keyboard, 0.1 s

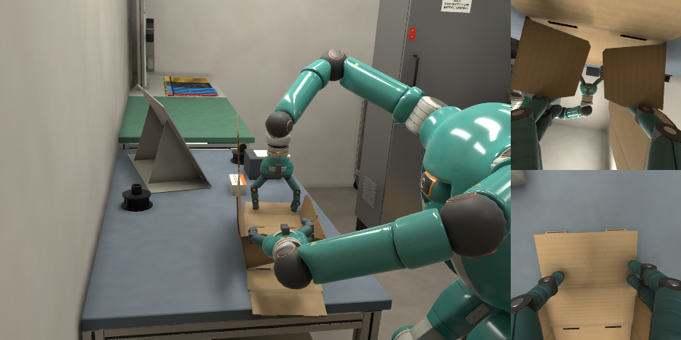R 82 547 1370, 1 100 1, 100 -1 6, 91, tips 0 -54 145, 12 54 147, -12 53 147. L 75 471 1035, -6 15 99, -99 10 -7, 97, tips 0 56 147, 12 -59 147, -12 -58 148. Base. Camera 566, 1 31 95, 100 -5 0

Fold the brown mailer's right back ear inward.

R> a4 r8 w2 k1 q3 x13 thumb 0 6 -1 index 0 -6 0 middle 0 -5 -1 L> x48 thumb 0 -8 -2 index 0 7 -1 middle 0 7 -1
